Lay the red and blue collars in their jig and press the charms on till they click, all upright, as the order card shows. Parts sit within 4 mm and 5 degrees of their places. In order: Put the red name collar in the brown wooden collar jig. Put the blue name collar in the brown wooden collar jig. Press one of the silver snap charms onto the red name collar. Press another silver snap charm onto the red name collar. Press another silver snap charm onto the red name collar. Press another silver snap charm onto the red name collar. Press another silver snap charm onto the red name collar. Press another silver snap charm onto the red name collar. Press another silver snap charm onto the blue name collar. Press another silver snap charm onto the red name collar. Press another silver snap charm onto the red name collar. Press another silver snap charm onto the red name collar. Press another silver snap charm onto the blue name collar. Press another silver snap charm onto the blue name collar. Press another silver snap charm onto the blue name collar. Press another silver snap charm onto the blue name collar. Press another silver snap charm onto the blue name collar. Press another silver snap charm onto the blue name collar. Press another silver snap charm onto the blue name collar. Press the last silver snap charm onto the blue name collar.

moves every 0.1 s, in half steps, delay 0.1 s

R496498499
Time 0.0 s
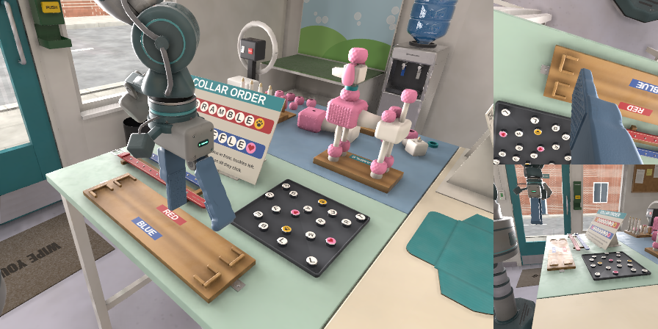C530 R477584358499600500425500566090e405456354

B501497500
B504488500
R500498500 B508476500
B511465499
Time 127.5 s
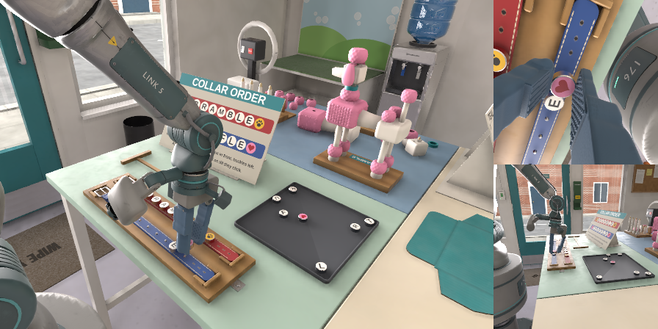C530 R473627377491599486447483417022e431496339

R498516499500488500500
R499506498500498500500
R499500498
hold
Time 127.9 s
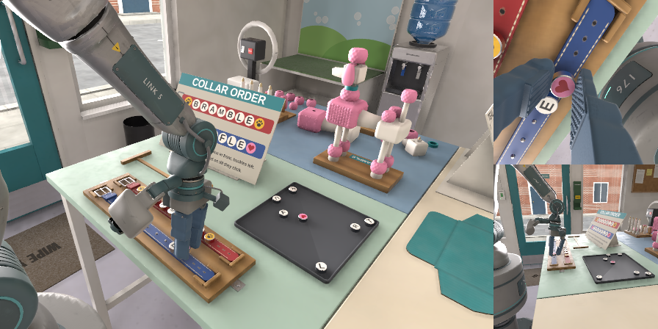C530 R472630377492599485456483412022e432496340

hold
R498508499500502500500
R496516499502504499500
R496518499502504499500
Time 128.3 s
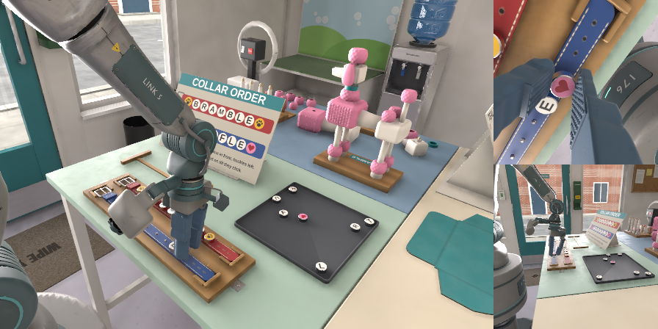C530 R472631377492599485455483412022e433496341

R497514497
R499514498
R499516498
R499518498
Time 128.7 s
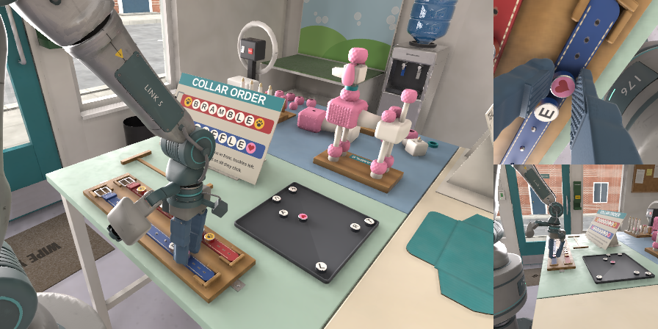C530 R472634377493599486454485413022e434497342

hold
R499510498
R499504498
R499498498
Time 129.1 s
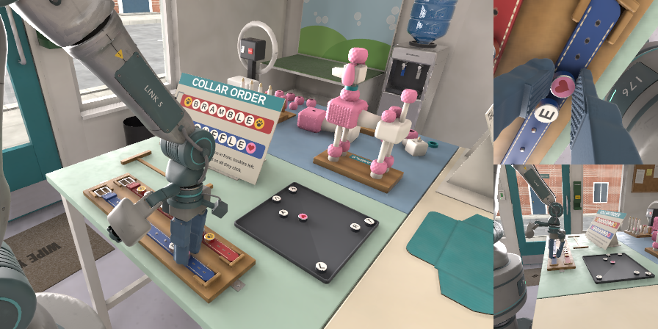C530 R472634377493599486454485413022e434497342

R499494498
hold
hold
hold
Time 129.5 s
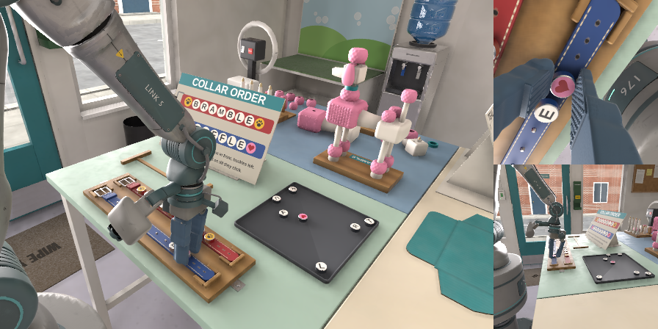C530 R472633377493599486454484413022e434497342

hold
R498500499
R498502499502500499510
R499500498502500499506
R499498498
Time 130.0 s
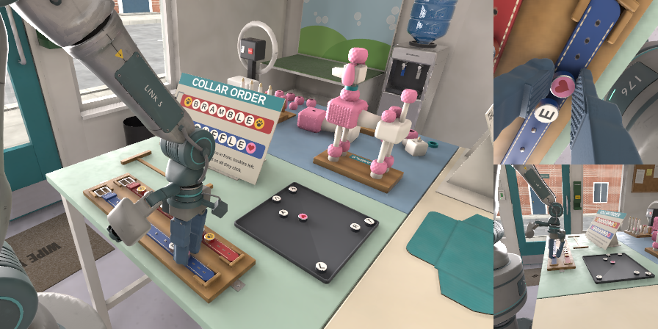C530 R472634376493599487454485413032e434496341

hold
R500496500
R499484498
R501470498500504500500
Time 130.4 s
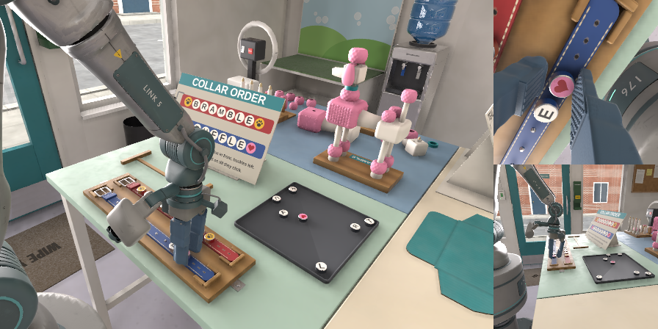C530 R472633377493599487454485413028e433496341

R512460509500524500500
R530460527500544500500
R552474545499558502500
R569490560499568502500
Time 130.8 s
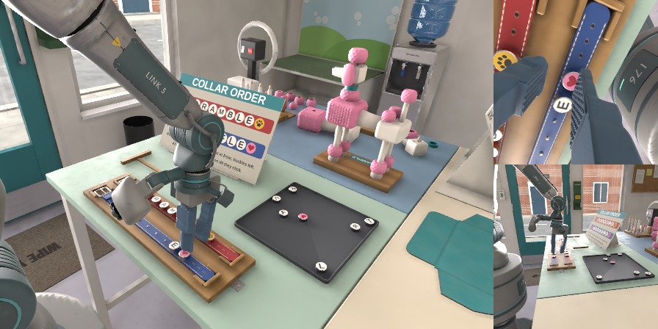C530 R478625382489599489432485429028e435496341

R576498566500576500500
R576498566500580500500
R574496563502582501500
R576498564502584501500
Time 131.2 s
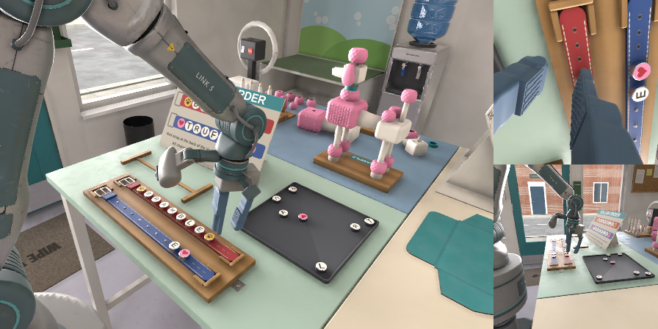C530 R494625396484599496404483478028e448502350

R576498566502588499500
R576498566502588499500
R575498567502588499500
R575498567502586499500
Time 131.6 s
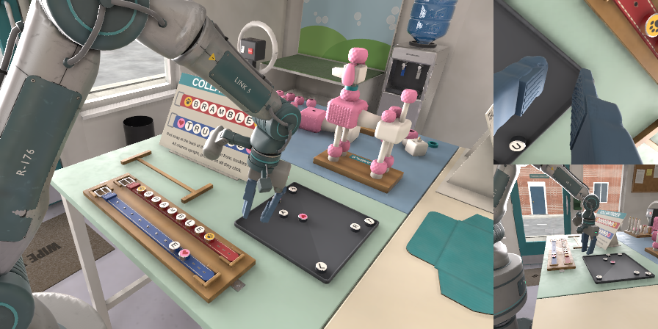C530 R511625410484599506410483540028e458509356

R575498567502582499500
R572498565502578499500
R560512555502572499500
R545528541503564497500
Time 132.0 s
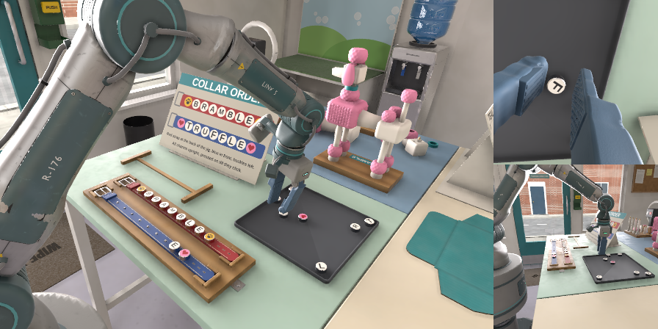C530 R526627423490599513447483583028e467517363

R523536523503550497500
R506532508503536497500
R498518499502518499500
R498504499501506498500
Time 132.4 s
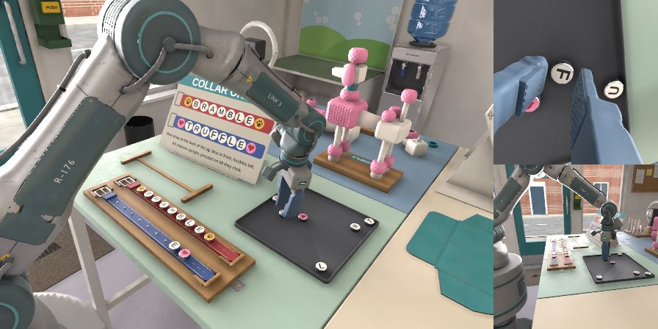C530 R529633426494598516472483594028e469519365

hold
hold
hold
hold
R498504501
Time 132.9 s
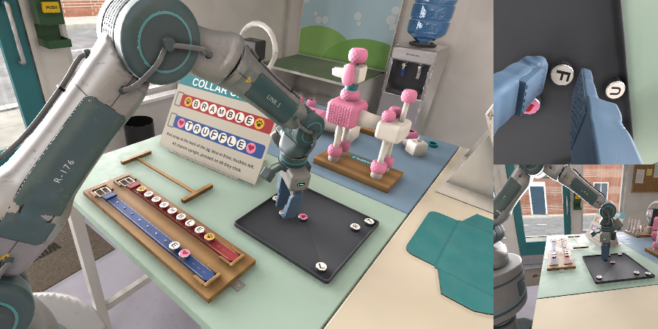C530 R529633426495599516472483594028e469519365

R497512503
R497520503
R498520499
R498512499
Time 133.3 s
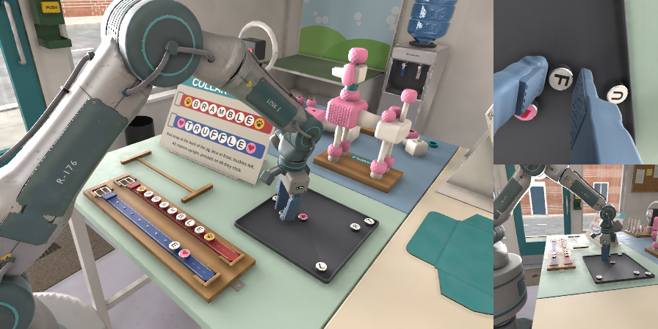C530 R529637427495599516472483594028e470521366

R498502499500500500487
hold
hold
hold
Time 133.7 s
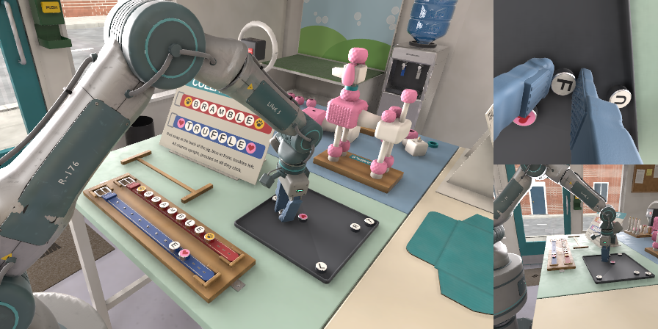C530 R529638427495599516472483594023e470521366

R498494499
R499476498501502498500
R495454497501506498490
R470436488500516500500
R442436478499528502500
